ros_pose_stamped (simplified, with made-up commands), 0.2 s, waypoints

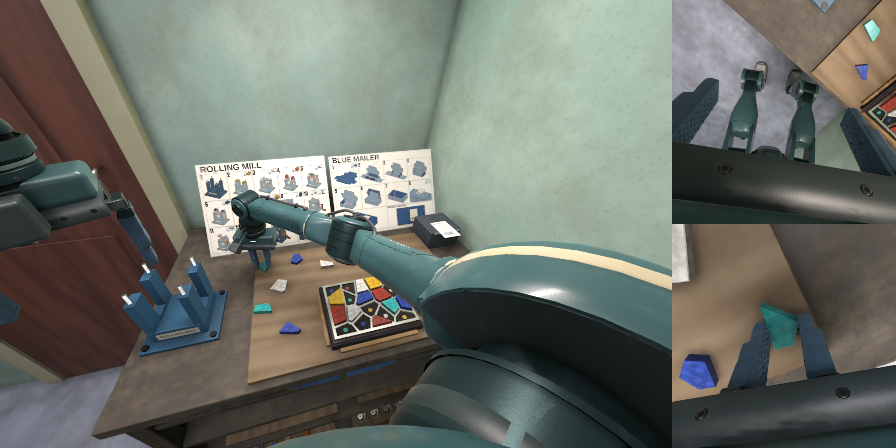R 621 -213 37, 0 0 -100, 66 75 0, 27. L 414 44 336, 0 0 -100, 0 -100 0, 110. Base. Head -41 35. Camera 96 -58 533, 62 -54 -57, -66 -75 0
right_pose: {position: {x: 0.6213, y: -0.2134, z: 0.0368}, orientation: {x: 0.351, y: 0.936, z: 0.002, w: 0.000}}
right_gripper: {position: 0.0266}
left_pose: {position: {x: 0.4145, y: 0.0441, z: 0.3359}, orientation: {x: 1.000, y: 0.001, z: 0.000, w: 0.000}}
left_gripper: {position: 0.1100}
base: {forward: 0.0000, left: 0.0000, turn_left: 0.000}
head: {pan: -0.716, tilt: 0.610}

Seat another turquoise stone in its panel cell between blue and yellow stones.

right_pose: {position: {x: 0.6172, y: -0.2151, z: 0.0418}, orientation: {x: 0.348, y: 0.937, z: 0.002, w: 0.001}}
right_gripper: {position: 0.0000}
base: {forward: -0.0003, left: 0.0001, turn_left: 0.000}
head: {pan: -0.712, tilt: 0.610}
